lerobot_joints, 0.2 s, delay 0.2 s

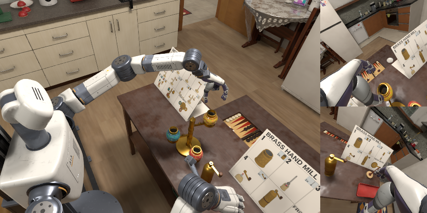R joints 78 49 -44 98 61 -99 34, 600 -291 311, 0 0 -100, 100 0 0, 96, tips 15 -12 123, 21 106 124, 4 106 125, -13 107 122, -28 104 102. L joints 107 23 -86 53 86 -69 39, 756 139 354, 2 -26 -97, -100 -4 -1, 70, tips 15 -4 124, 24 -89 126, 6 -90 126, -10 -40 66, -21 -39 60. Torso joints 584. Base. Camera 360 -503 1044, 15 68 -72, 98 -21 0
{"right_j1.pos": 78.1, "right_j2.pos": 48.7, "right_j3.pos": -43.6, "right_j4.pos": 98.3, "right_j5.pos": 60.9, "right_j6.pos": -99.0, "right_j7.pos": 34.5, "right_grip.pos": 100, "right_thumb_x.pos": 15.0, "right_thumb_y.pos": -12.0, "right_thumb_z.pos": 123.1, "right_index_x.pos": 21.1, "right_index_y.pos": 105.7, "right_index_z.pos": 124.2, "right_middle_x.pos": 4.0, "right_middle_y.pos": 106.3, "right_middle_z.pos": 125.3, "right_ring_x.pos": -12.5, "right_ring_y.pos": 106.7, "right_ring_z.pos": 121.6, "right_little_x.pos": -28.1, "right_little_y.pos": 104.4, "right_little_z.pos": 102.2, "left_j1.pos": 106.8, "left_j2.pos": 23.1, "left_j3.pos": -86.2, "left_j4.pos": 52.9, "left_j5.pos": 86.2, "left_j6.pos": -68.8, "left_j7.pos": 38.9, "left_grip.pos": 73, "left_thumb_x.pos": 14.8, "left_thumb_y.pos": -4.0, "left_thumb_z.pos": 124.3, "left_index_x.pos": 23.6, "left_index_y.pos": -89.2, "left_index_z.pos": 125.8, "left_middle_x.pos": 6.2, "left_middle_y.pos": -89.7, "left_middle_z.pos": 125.5, "left_ring_x.pos": -9.7, "left_ring_y.pos": -40.2, "left_ring_z.pos": 66.0, "left_little_x.pos": -21.5, "left_little_y.pos": -38.9, "left_little_z.pos": 59.5, "t1.pos": 584.3, "forward.pos": 0.0, "left.pos": 0.0, "turn_left.pos": 0.0}

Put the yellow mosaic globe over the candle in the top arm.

{"done": true}
